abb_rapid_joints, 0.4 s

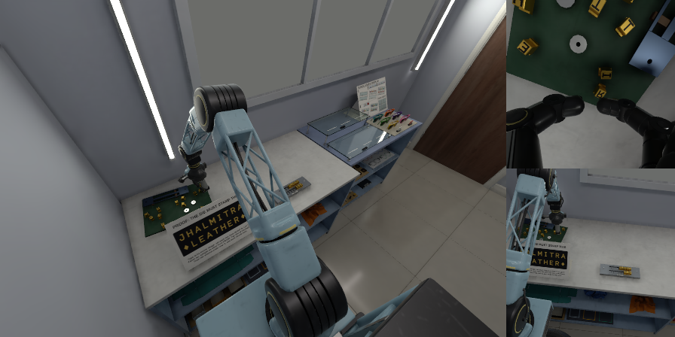R joints 4 53 9 89 -12 37 -5, 809 31 866, 3 0 -100, 96 27 3, 15, tips 0 -20 158, 30 124 157, 0 18 160, -30 124 157. Torso joints 575. Base. Camera 11 161 1731, 62 -37 -69, -52 -86 0
MoveAbsJ [4.0,53.5,9.3,89.1,-12.2,36.7,-4.8], vmax, fine, tool0;
g_MoveTo 15.0;
Set_thumb [0.0,-20.3,158.0];
Set_index [30.3,124.3,157.0];
Set_middle [0.0,18.0,160.2];
Set_ring [-30.3,124.4,157.1];
Set_torso [575.0];
Set_base [0.0,0.0,0.0];

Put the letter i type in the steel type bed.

MoveAbsJ [2.0,56.1,10.2,85.4,-13.0,37.6,-3.0], vmax, fine, tool0;
Set_thumb [0.0,-20.3,158.1];
Set_index [30.3,123.8,157.5];
Set_middle [0.0,17.9,160.1];
Set_ring [-30.3,123.9,157.8];
Set_torso [574.1];
Set_base [0.2,0.0,0.0];
